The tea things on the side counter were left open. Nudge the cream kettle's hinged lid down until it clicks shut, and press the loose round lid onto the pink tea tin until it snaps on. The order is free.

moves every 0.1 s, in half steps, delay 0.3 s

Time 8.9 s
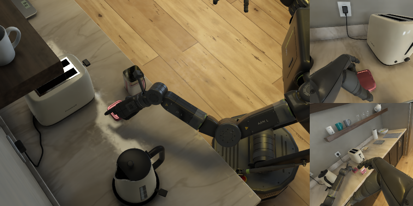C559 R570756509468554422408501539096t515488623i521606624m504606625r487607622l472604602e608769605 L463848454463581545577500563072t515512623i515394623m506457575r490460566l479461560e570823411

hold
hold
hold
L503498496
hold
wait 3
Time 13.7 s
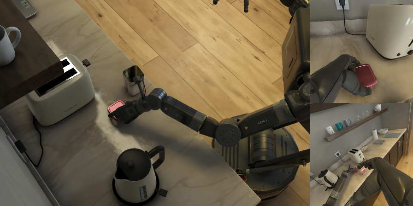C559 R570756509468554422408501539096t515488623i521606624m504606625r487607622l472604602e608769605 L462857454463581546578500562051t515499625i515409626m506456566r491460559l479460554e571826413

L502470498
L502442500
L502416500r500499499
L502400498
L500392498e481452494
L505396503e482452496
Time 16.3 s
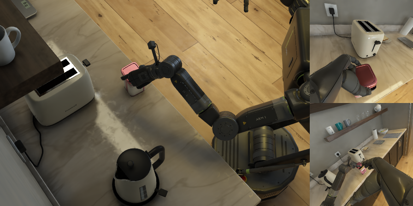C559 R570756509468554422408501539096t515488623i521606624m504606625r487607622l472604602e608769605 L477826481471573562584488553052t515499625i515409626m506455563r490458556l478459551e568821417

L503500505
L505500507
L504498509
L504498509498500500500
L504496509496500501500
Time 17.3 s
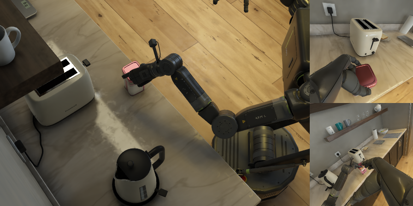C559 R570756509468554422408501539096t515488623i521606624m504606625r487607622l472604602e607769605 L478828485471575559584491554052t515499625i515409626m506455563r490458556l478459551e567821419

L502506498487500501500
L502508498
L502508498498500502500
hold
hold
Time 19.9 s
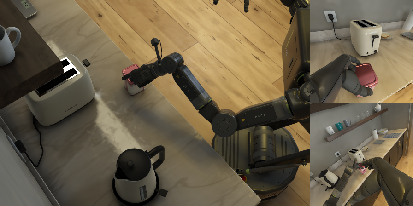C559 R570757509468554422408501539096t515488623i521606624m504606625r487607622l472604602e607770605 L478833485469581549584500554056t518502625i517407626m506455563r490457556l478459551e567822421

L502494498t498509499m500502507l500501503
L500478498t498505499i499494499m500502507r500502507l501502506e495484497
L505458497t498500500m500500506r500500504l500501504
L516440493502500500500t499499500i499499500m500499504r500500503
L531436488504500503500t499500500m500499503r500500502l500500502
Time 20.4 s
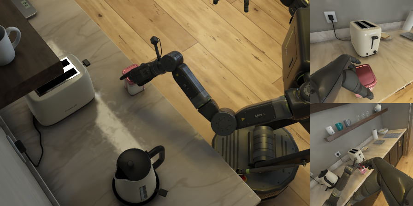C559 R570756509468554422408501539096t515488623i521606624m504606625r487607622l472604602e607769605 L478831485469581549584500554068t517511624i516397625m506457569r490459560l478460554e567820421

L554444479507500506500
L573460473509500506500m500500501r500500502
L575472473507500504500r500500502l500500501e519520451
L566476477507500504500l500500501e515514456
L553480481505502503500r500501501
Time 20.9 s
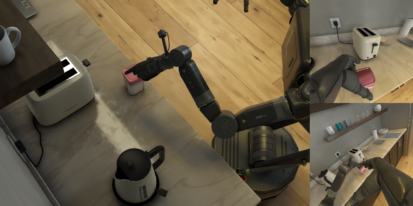C559 R570756509468554422408501539096t515488623i521606624m504606625r487607622l472604602e607769605 L486818482466578552584500554069t515510624i515397624m506457574r490459564l478460558e567818417

L540486486505502503500l501500501
L524492493
hold
L502496498
hold
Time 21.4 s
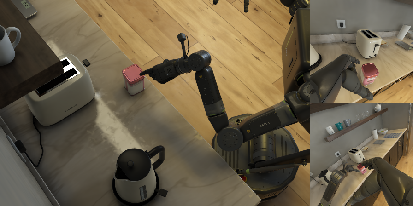C559 R570756509468554422408501539096t515488623i521606624m504606625r487607622l472604602e607770605 L500812477464574556584500554068t515510624i515397624m506457574r490460566l479460559e571822407

hold
hold
hold
hold
hold
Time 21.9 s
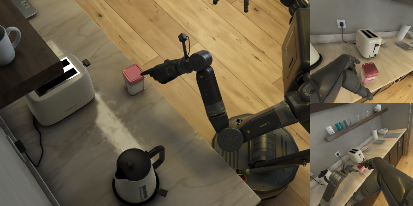C559 R570756509468554422408501539096t515488623i521606624m504606625r487607622l472604602e607770605 L501812477464574557584500554068t515510624i515397624m506457574r490460566l479460559e571822406

hold
hold
hold
hold
hold
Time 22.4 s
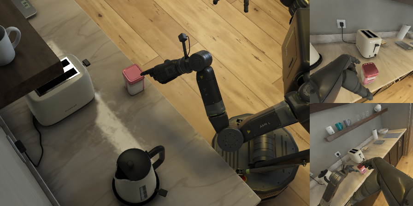C559 R570756509468554422408501539096t515488623i521606624m504606625r487607622l472604602e607770605 L501812477464574557584500554068t515510624i515397624m506457574r490460566l479460559e571822406

done
